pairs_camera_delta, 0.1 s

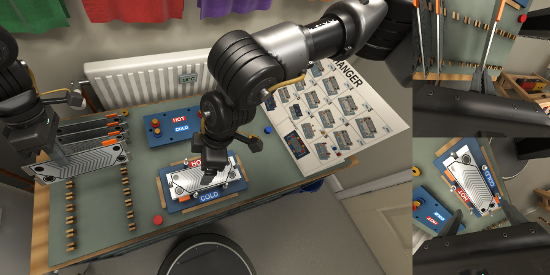R -5 66 501, -20 55 81, 5 83 -56, 88. L -332 50 452, 1 71 71, 37 66 -66, 3. Base. Camera 638, 12 -47 -87

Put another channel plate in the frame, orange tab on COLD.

R: position x=+0 y=-7 z=-11 rotation rx=-4.4 ry=+2.1 rz=+8.6 | L: position x=+28 y=+5 z=-13 rotation rx=-3.3 ry=-0.4 rz=-8.8 grip=-3 | base forward=+0 left=+0 turn_left=+0.0
